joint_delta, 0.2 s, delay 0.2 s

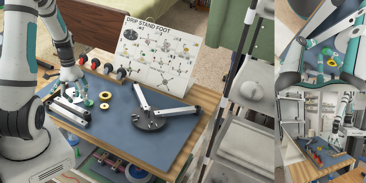R joints -49 26 120 -13 46 42, 352 275 86, -1 -26 -97, 95 29 -8, 37, tips 0 -26 147, 113 -37 129, 15 22 146, -15 22 147, -113 -37 129. Torso joints 696. Base. Camera -55 -645 908, 49 61 -62, 80 -60 5

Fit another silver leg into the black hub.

R554521465629542357499t500501499i499500500m500500500r500499499l500500500 B500500500
